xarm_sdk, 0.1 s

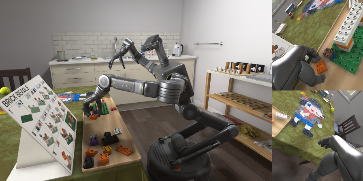R 474 -243 206, 0 0 -100, 100 0 0, 96, tips 15 -12 123, 21 106 124, 4 106 125, -13 107 122, -28 104 102. L 626 309 31, 0 0 -100, -92 39 0, 45, tips 15 -17 124, 24 -77 125, 6 -77 125, -10 -40 65, -22 -39 60. Base. Camera 507 1195 403, -13 -96 -27, -99 14 -2
right.set_servo_cartesian([473.6, -242.8, 206.4, -179.8, 0.1, 89.9])
right.set_gripper_position(850)
right.move_thumb(15.0, -12.0, 123.1)
right.move_index(21.1, 105.7, 124.2)
right.move_middle(4.0, 106.3, 125.3)
right.move_ring(-12.5, 106.7, 121.6)
right.move_little(-28.1, 104.4, 102.2)
left.set_servo_cartesian([626.0, 308.5, 30.8, 179.9, -0.1, -112.9])
left.set_gripper_position(396)
left.move_thumb(15.3, -17.0, 124.0)
left.move_index(24.0, -76.7, 125.2)
left.move_middle(6.3, -76.8, 125.0)
left.move_ring(-9.7, -39.7, 65.5)
left.move_little(-21.5, -38.8, 59.7)
base.move(0.0, 0.0, 0.0)

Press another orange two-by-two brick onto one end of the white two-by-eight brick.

right.set_servo_cartesian([473.8, -242.7, 206.3, -179.8, 0.1, 89.9])
left.set_servo_cartesian([626.2, 308.1, 25.4, 179.9, -0.1, -112.9])
left.move_thumb(15.2, -17.1, 124.0)
left.move_index(24.0, -76.8, 125.2)
left.move_middle(6.3, -76.5, 125.0)
left.move_ring(-9.8, -39.8, 65.0)
left.move_little(-21.2, -38.8, 59.2)
base.move(0.1, 0.0, 0.0)
